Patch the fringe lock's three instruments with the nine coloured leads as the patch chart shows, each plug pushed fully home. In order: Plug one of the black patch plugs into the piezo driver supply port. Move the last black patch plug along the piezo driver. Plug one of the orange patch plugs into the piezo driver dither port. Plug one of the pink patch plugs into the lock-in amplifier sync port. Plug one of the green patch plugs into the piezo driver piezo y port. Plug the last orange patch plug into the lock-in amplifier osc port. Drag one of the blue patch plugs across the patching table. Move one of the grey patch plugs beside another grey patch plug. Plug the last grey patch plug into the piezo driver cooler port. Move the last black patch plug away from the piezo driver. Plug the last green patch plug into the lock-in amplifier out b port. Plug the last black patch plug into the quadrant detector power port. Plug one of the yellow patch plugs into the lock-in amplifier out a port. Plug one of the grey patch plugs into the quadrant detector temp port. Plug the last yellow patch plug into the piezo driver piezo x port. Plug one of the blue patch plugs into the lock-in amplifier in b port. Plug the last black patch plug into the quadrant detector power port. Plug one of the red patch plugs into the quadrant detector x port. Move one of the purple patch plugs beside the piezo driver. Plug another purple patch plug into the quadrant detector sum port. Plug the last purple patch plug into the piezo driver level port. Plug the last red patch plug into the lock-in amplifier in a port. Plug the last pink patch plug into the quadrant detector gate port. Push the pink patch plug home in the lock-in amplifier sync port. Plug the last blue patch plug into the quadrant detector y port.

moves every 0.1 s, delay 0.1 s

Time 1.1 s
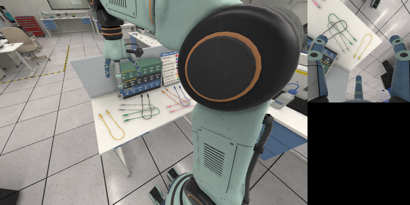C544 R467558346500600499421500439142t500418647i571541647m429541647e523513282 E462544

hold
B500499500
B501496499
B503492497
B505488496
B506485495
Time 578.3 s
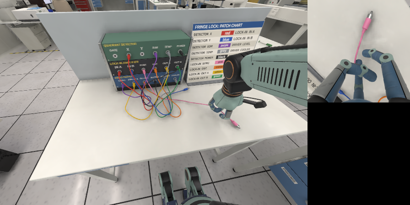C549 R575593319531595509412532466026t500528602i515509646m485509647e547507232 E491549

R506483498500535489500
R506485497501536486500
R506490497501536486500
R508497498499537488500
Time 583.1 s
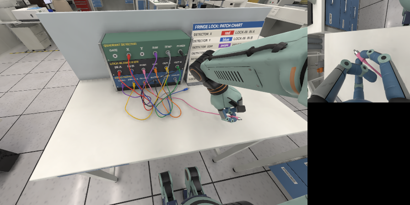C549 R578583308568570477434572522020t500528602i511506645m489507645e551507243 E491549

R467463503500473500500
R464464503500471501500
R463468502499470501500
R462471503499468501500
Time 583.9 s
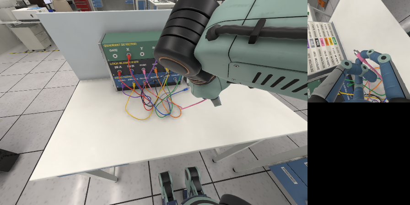C549 R544557312556572542444570456020t500528602i511506645m489507645e575509230 E491549

R456481505498464501500
R456483505497464502500
R453486506496464502500
R454489506496465502500
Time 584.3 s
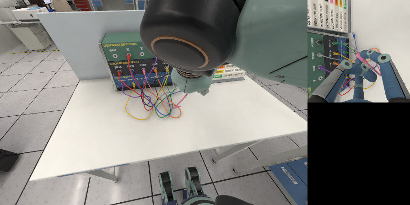C549 R524549315527575561473566430020t500528602i511506645m489507645e582511233 E491549

R451490507497464502500
R452492506499466502500
R451493506502467502500
R451494507503470502500
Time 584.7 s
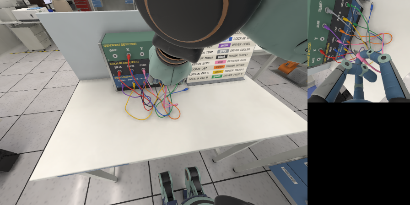C549 R502546317494576564510565424020t500528602i511506645m489507645e581511235 E491549

R451496509503474502500
R451498511503478502500
R450500511502482502500
R451501511502485502500
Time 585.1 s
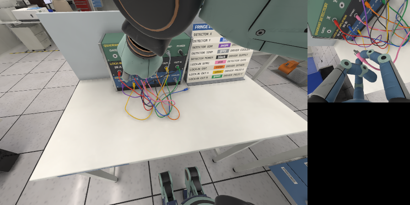C549 R480544321471574561533567434020t500528602i511506645m489507645e573509239 E491549

R451502512502486502500
R451502513501488502500
R451503514501489502500
R453504516502493502500
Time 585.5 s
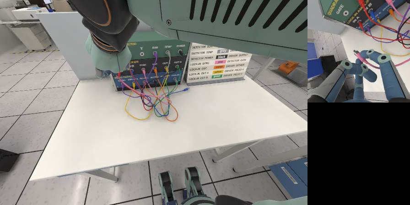C549 R459545326459572556543569442021t500528602i511506645m489508646e559508247 E491549

R468507525501505501500
R485510534500519500500
R504512538501528501500
R516512537503531501500
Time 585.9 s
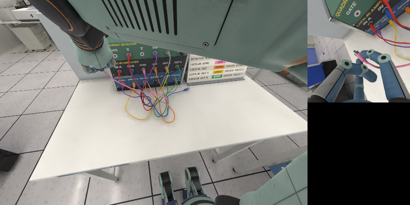C549 R452549339472572564529569434021t500528602i511506645m489509646e544510255 E491549

R517510532503525501500
R511507525502516501500
R506504515501508500500
R502501505501503500500
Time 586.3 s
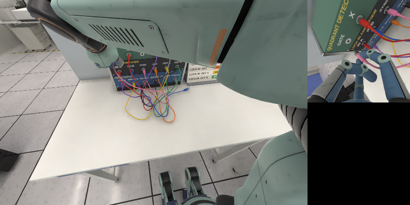C549 R458552350489570571511571431021t500528602i511506645m489509646e537512259 E491549

hold
hold
R500501500
hold
